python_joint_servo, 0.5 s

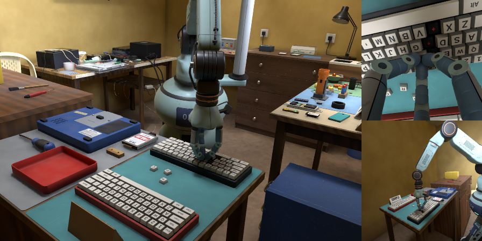R joints 1 34 104 1 34 -10, 479 -10 870, 0 0 -100, 99 15 0, 3, tips 0 -11 147, 8 5 147, -8 4 147. Torso joints 286. Base. Camera 1238 -121 1257, -93 5 -35, 5 100 3
arm.servo_j([0.020, 0.601, 1.820, 0.009, 0.597, -0.179])
arm.gripper.move(0.003)
arm.move_thumb(0.000, -0.011, 0.147)
arm.move_index(0.008, 0.005, 0.147)
arm.move_middle(-0.008, 0.004, 0.147)
torso.move(0.286)
base.move(0.000, 0.000, 0.000)

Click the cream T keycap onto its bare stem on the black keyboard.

arm.servo_j([0.021, 0.613, 1.818, 0.009, 0.587, -0.179])
arm.gripper.move(0.000)
arm.move_thumb(0.000, -0.004, 0.145)
arm.move_index(0.000, 0.000, 0.144)
arm.move_middle(0.000, 0.000, 0.144)
